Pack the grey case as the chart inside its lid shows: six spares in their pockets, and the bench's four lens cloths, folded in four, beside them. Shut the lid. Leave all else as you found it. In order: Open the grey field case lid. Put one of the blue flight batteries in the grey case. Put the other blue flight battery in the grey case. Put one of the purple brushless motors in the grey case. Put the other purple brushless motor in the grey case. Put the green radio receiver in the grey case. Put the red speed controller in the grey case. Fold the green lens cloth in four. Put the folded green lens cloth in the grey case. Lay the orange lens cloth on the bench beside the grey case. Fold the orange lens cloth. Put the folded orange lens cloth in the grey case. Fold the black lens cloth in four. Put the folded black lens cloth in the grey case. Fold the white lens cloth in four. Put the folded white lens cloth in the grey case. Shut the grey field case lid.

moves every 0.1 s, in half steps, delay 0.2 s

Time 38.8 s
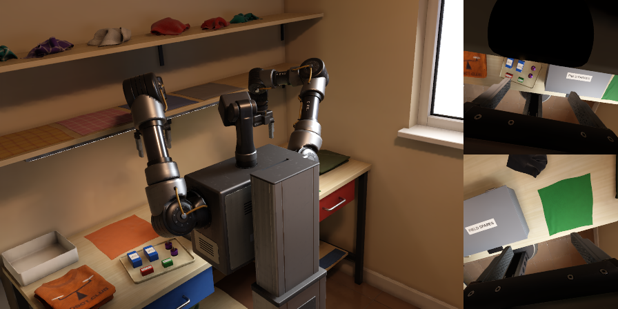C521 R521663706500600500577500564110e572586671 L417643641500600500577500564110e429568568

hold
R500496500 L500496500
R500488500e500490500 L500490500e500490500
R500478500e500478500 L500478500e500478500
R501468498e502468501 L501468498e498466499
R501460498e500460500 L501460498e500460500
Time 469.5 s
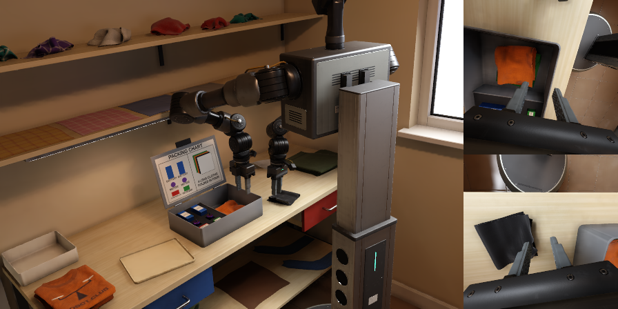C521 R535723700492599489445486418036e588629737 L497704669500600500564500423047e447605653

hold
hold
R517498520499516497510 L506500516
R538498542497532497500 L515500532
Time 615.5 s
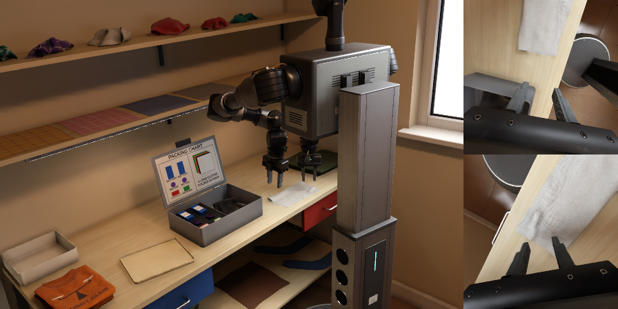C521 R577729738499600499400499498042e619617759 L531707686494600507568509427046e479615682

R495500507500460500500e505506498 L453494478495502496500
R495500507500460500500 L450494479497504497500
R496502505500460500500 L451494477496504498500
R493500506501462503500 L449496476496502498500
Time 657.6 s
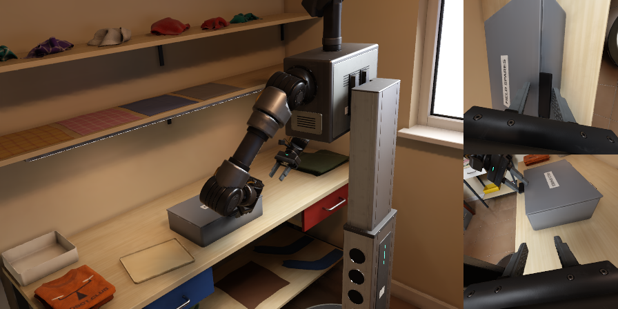C521 R534708705440557445432500574050e622631766 L487716650470577557536564432041e480648551

L499502502500500500503
L505502493
L513500484500500500508
L521492476
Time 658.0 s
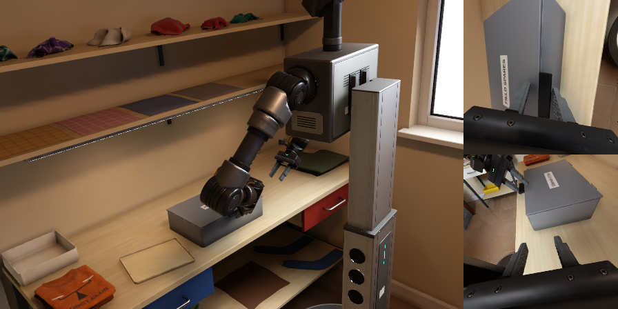C521 R534708705440557445432500574050e622631766 L488717650470577557536564433042e481648551

R503496499501500498512 L524482473498500499510
R512486503506500492500 L519466471491500496500
R520476509513500486524 L511452470484500491511
R526472511515500485500 L502446475482502490500
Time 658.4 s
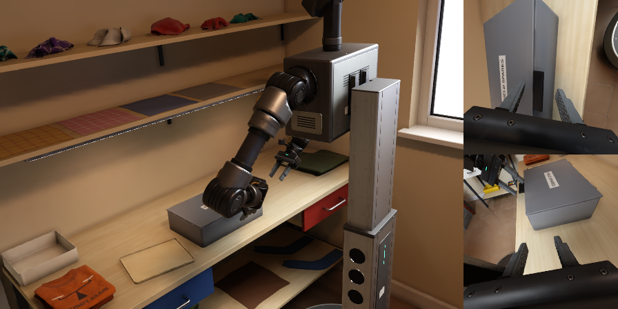C521 R535707705440559445432500574050e622630766 L492714645470578556537563432059e483648548

R526472511513500484519 L495450481484502491515
R523474508513500486500 L490454483486500492500e403422544
R520476509512500488500 L488460482488500493500e394410570
R518478508510500487512 L484464480487500495515e404414587
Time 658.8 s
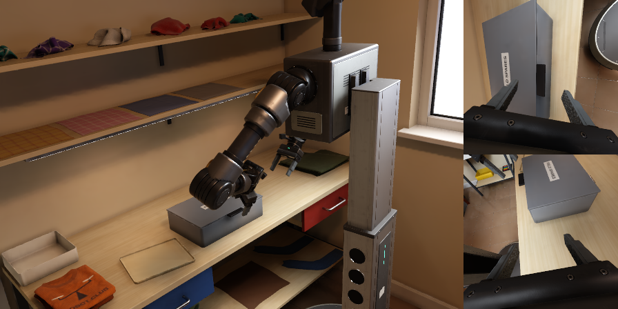C521 R540701708447570452433500574086e624624770 L492703640476585547540553425085e474639546

R518474508511500485500 L480462476485500494500e412414604
R525472508513498484500 L471458470483500493500e423408604
R527470509516498483512 L461456464482498492510e438404578
R529468508516500483500 L458454460482498492500e456406542
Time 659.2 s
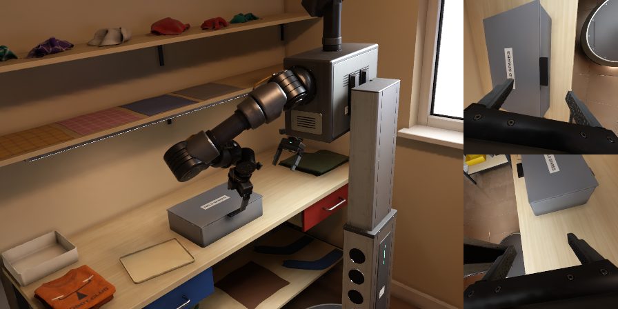C521 R544696709454578458433500574098e622618773 L489694637480589540542545421100e455622562

R524474506513500486500 L465462465485498494500
R512486503 L481480479
L494496493496500500500
hold
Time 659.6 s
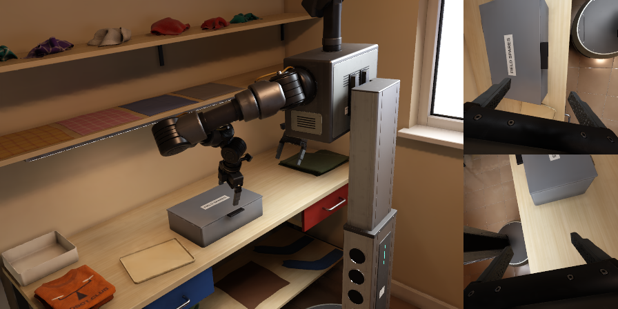C521 R549690711463586466432500574110e618611776 L482686630484594531545535418110e445605571

hold
hold
hold
R500498496
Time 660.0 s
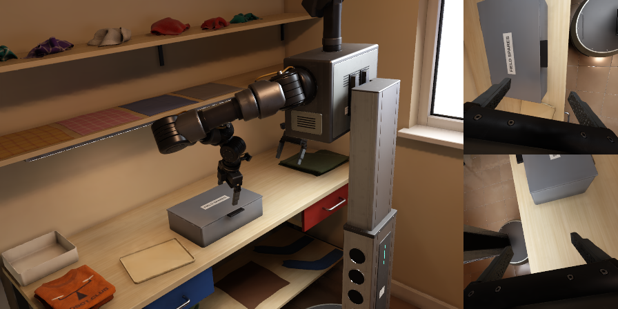C521 R549690711463587466432500574110e618611776 L482686630484594530544534417110e445604572

hold
R498500499
Re493494501
R500500500
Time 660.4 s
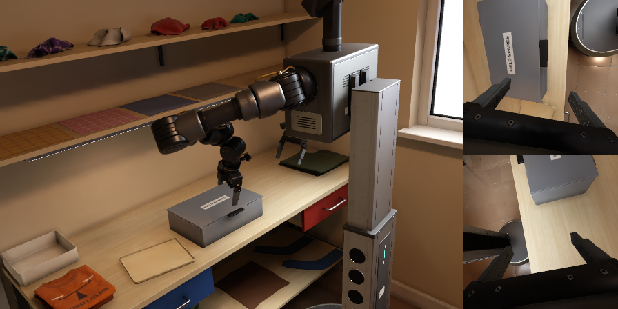C521 R549690711463587466432500574110e618611776 L482686630484594530544534417110e445604572

hold
hold
hold
hold
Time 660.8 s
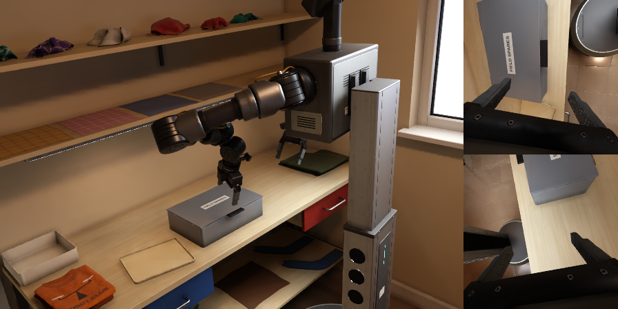C521 R549690711463587466432500574110e617610776 L482686630484594530544534417110e445604572

hold
hold
hold
hold
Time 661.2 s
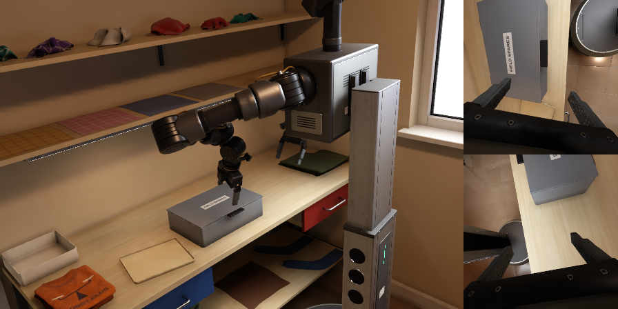C521 R549690711463587466432500574110e617610776 L482686630484594530544534417110e445604572

hold
hold
hold
hold
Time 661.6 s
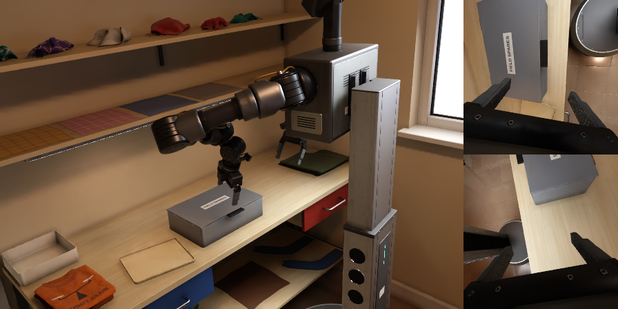C521 R549690711463587466432500574110e617610776 L482686630484594530544534417110e445604572

done
